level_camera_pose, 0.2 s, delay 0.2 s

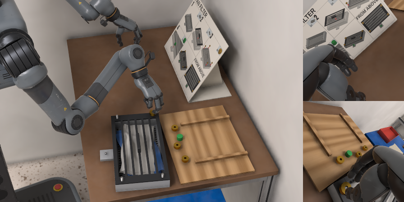R -3 1216 1353, 1 100 1, 60 1 -80, 18, tips 15 29 123, 25 62 124, 6 65 125, -14 43 57. L -110 1153 1694, -2 100 1, -99 -2 -11, 46, tips 17 -16 124, 26 -78 125, 6 -78 125, -15 -78 121. Base. Camera 1307, -1 66 75, 100 1 0
R499804588501600501560501420018t500500500i500500500m500500500r500500500 L472788674498600501401498489046t500500500i500500500m500500500r500500500 B500500500

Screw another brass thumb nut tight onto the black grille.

R511802570501600501573500432038t501490501i501511501m500509500r500498508 L472788673498600501401498489046t500501500m500500499
